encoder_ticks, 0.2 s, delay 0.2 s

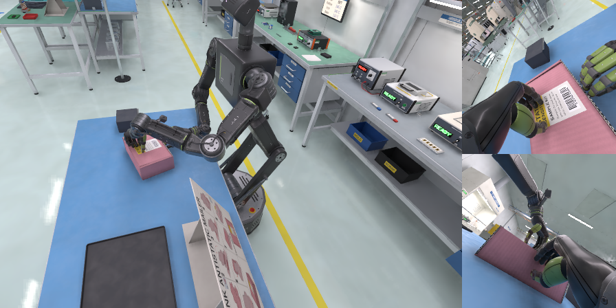R joints 14 21 -79 97 -90 -68 107, 407 13 50, 89 17 -43, 42 8 90, 18, tips 15 30 125, 21 64 126, 4 64 126, -12 63 122, -27 66 109. L joints 58 25 -61 80 76 -65 -31, 532 39 94, 1 1 -100, -29 96 0, 34, tips 9 -21 125, 21 -69 125, 4 -69 125, -13 -70 122, -27 -72 109. Torso joints 450. Base. Camera 556 962 855, -35 -65 -67, -91 41 8
2202,2290,1153,3147,1027,1273,3268,18,15,30,125,21,64,126,4,64,126,-12,63,122,-27,66,109,2708,2332,1358,2958,2918,1309,1694,34,9,-21,125,21,-69,125,4,-69,125,-13,-70,122,-27,-72,109,450,0,0,2048

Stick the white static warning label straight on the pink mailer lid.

2202,2290,1154,3147,1028,1274,3267,18,15,31,125,21,64,126,4,64,126,-12,63,122,-27,66,109,2680,2354,1351,3025,2896,1316,1739,35,19,-20,125,21,-69,125,4,-69,125,-13,-70,122,-27,-72,109,450,0,0,2048
